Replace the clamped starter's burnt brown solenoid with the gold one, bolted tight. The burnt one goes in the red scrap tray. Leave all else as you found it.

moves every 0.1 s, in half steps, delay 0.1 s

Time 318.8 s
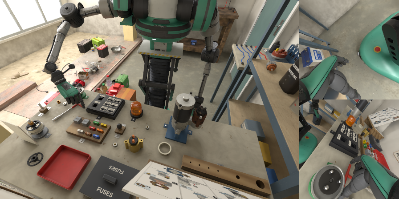C544 R399645392498600497584500446068t515490624i515603624m506544574r490540566l479539560e393552471 L594738441510588546517453586096t515512623i521394624m504394625r487393622l472396602e603605467

R500506500
R500506500
R500500500
hold
hold
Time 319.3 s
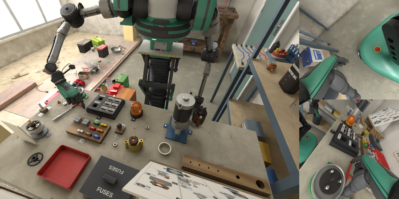C544 R399645392498600497584500446069t515490624i515603624m506544574r490540566l479539560e393552471 L594738441510588546517453586096t515512623i521394624m504394625r487393622l472396602e602605467

hold
Ri500499500
Rt501501500
Rt501502501i500498501
Rt500506501i500490502
Rt500507500i500491501
R500502500t500506500i500494500
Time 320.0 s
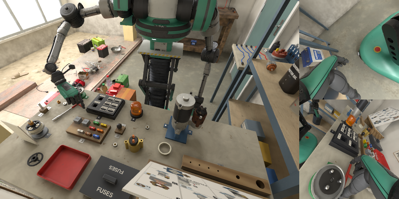C544 R399645392498600497584500446061t515495624i515598625m506544574r490540566l479539560e393552471 L594738441510588546517453586096t515512623i521394624m504394625r487393622l472396602e602605467

Rt500505500i500495500
Rt500506500i500493500
Rt500507501i500492501
Rt500504501i500497501
Rt500508501i501491501r500500499l500500499
Rt500515501i501484501m501500497r500500497l500500497
Rt501520501i502478501l501500497
Ri501479501m500500497r500500497
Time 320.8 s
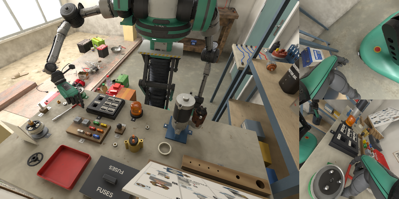C544 R399645392498600497584500446055t515499624i515594625m506544572r490540563l479539557e393552471 L594738441510588546517453586096t515512623i521394624m504394625r487393622l472396602e602605467

Rm500500497r500500497l501501497
Rt501520500m500500497
Rm500500497r500500497
Rm500500497r500501497l500500498
hold
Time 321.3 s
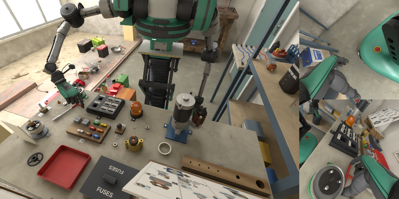C544 R399645392498600497584500446054t515500624i515594625m506544567r490540559l479540554e393552471 L594738441510588546517453586096t515512623i521394624m504394625r487393622l472396602e602605467

Rm500500497r500501498l500500498
hold
Rm500500497r500501498l500501498
R500484500495500504500t501517501i501482501m500501498
R499454498489500508500t501515501i501484501r499501499l500501499
R495428494483500510500t500514501i501485501r499501499
